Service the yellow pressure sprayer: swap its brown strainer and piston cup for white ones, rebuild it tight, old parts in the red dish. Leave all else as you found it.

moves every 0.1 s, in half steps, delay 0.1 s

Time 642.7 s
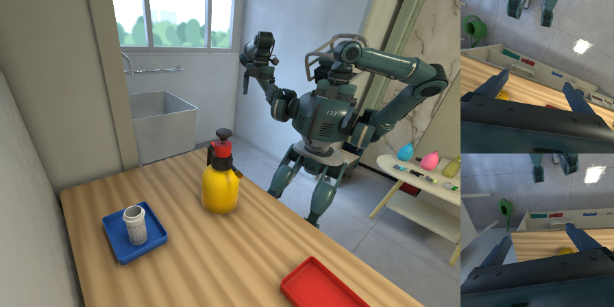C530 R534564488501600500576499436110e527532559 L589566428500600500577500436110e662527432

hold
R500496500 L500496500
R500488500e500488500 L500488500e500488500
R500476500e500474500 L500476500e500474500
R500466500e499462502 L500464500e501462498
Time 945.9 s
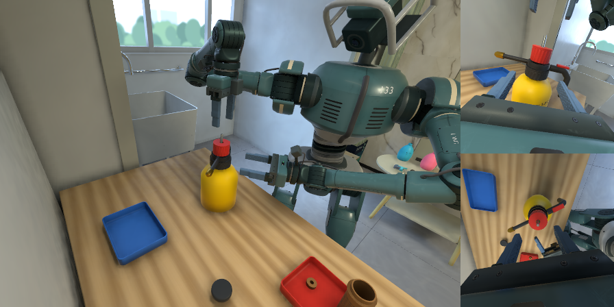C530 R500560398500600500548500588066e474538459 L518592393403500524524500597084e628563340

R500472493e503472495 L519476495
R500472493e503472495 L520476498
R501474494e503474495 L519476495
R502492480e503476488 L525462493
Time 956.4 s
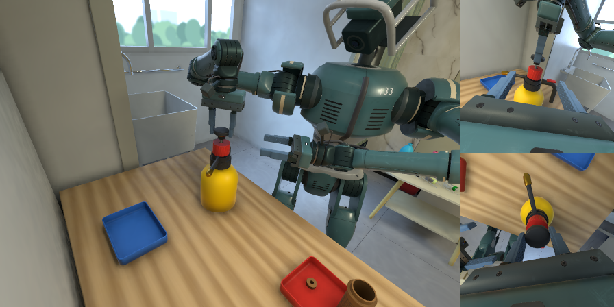C530 R499570398500600500403500524046e475540464 L530573390403500524524500597084e638547334

R497540501
R497540501
hold
hold
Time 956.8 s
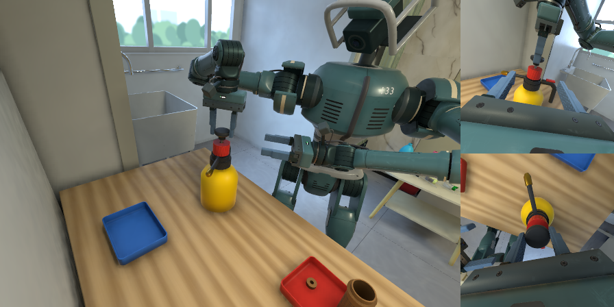C530 R500571398499600499403499524046e475540464 L530573391403500524524500597084e638547334

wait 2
R495518501
R496496500
R497472501
R502454501
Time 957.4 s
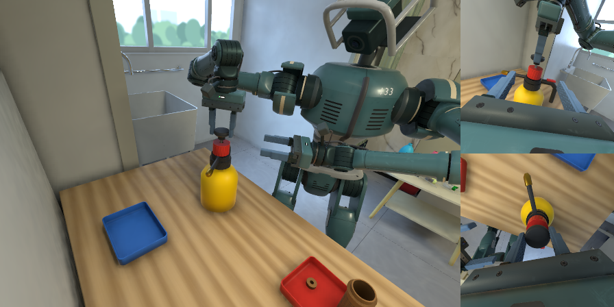C530 R499571397500600500403500524046e475540464 L529573390403500524524500597084e638547334

R502464501
hold
hold
R500500500
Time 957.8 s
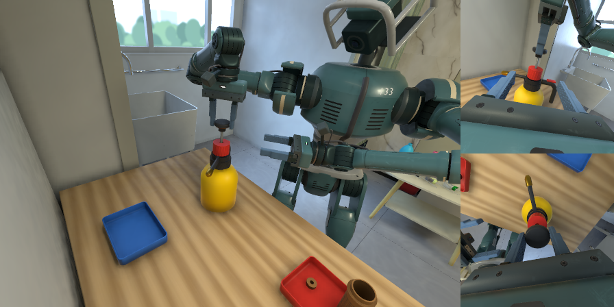C530 R499564398500600500403500524046e475538462 L529573390403500524524500597084e638547334

hold
hold
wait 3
R500522500
R500540500
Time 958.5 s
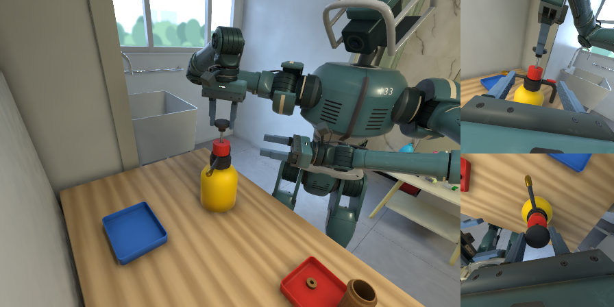C530 R499564398500600500403500524046e475538462 L529573390403500524524500597084e638547334

R499536502
R499520502
R500508500
hold
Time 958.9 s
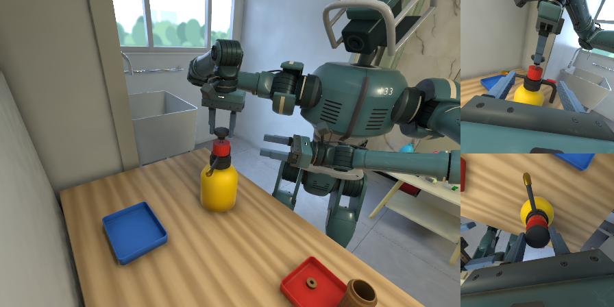C530 R499571398500600500403500524046e475540464 L529573390403500524524500597084e638547334

hold
hold
R500502500500500500520
hold
hold
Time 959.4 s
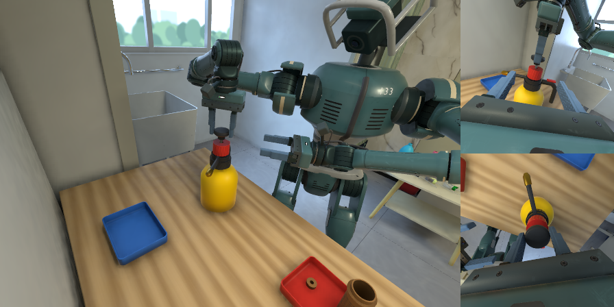C530 R499571398500600500403500524052e475540464 L529573390403500524524500597084e638547334

hold
hold
hold
R498478499
R498438496
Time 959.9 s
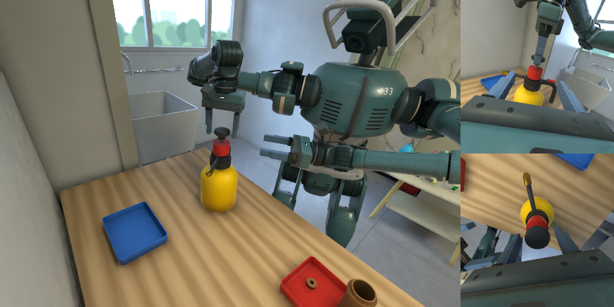C530 R499571398500600500403500524066e475540464 L529573390403500524524500597084e638547334

R488424477
R474442446
R461468423
R456486412502500501500e500462436
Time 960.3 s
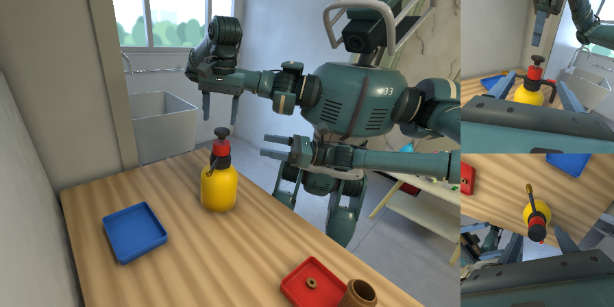C530 R496558392500600500403500524066e474534456 L529573390403500524524500597084e638547334

R452494410e504466433
R451496409e508470431
R460498429
R481500464
